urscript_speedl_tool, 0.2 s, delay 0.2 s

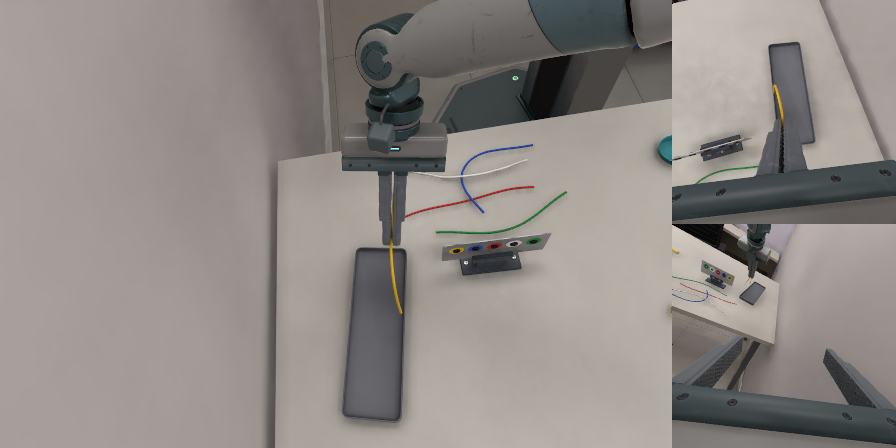R -170 431 864, -17 40 -90, -93 -37 1, 128. L -27 586 282, -11 89 -44, -99 -8 9, 3. Camera 728, -16 87 46, 98 18 0

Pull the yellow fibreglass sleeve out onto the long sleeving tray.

speedl(in_tool([0.000, 0.000, 0.000, 0.00, 0.00, 0.00]), a=5) # right
rq_move(0) # right
speedl(in_tool([0.194, 0.040, 0.106, -0.10, -0.11, 0.01]), a=5) # left
rq_move(255) # left
